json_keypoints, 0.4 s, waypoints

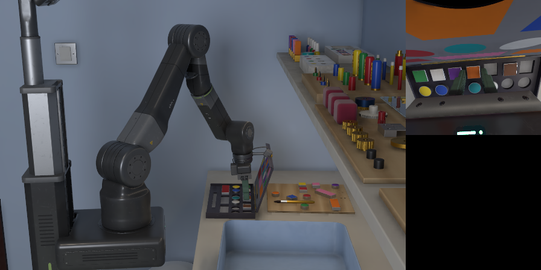R 455 276 32, 8 -1 -100, -13 -99 0, 31. Base. Camera 182 -1568 731, 7 97 -25, 100 -7 -2
{"arm": {"points": [445.2, 277.6, 151.2, 458.5, 301.3, 31.6, 451.7, 250.9, 31.6]}, "base": [0.0, 0.0, 0.000]}

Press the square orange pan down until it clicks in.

{"arm": {"points": [450.7, 276.5, 157.3, 459.3, 301.0, 37.5, 452.5, 250.6, 37.4]}, "base": [-0.2, 0.1, 0.000]}
